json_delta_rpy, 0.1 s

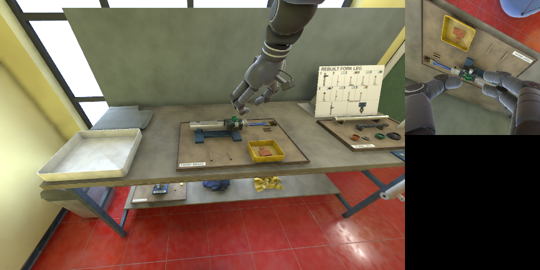R 590 -154 247, 32 3 -95, -45 89 -12, 40, tips 0 -32 158, 15 30 160, -15 31 161. Base. Camera 139 -2 484, 77 3 -63, 4 -100 0

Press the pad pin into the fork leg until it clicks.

{"done": true}
